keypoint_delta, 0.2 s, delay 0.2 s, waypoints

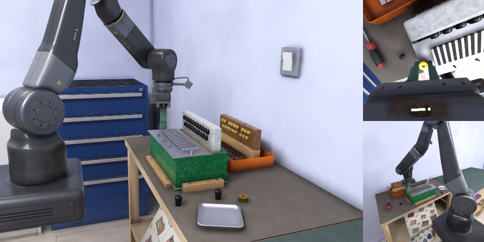R -60 272 1086, 0 100 0, 7 0 -100, 22. Base. Camera 387, 0 23 97, 100 -1 0

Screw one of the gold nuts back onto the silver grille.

R500500500517500471481500528 B500499500
